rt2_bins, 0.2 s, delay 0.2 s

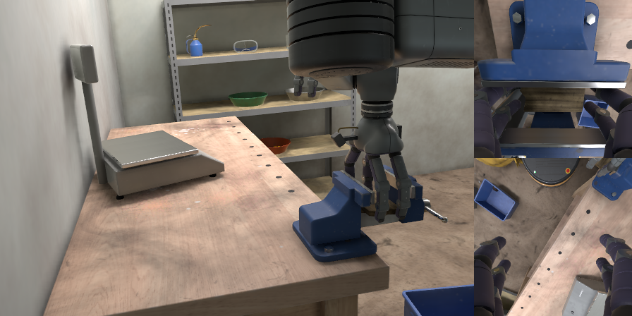R 617 7 278, 0 0 -100, 0 100 0, 151, tips 22 -87 176, 22 87 176, -22 87 176, -22 -87 176. L 369 183 78, 0 0 -100, 84 -54 0, 114, tips 22 66 176, 22 -66 176, -22 -66 176, -22 67 176. Camera -66 954 447, 71 -64 -29, -68 -73 -6

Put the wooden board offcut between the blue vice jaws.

0 128 128 128 128 128 128 0 128 128 128 128 128 128 128 128 128 128 128 128 128 128 141 128 128 128 62 128 128 128 128 128 128 128 128 128 128 128 128
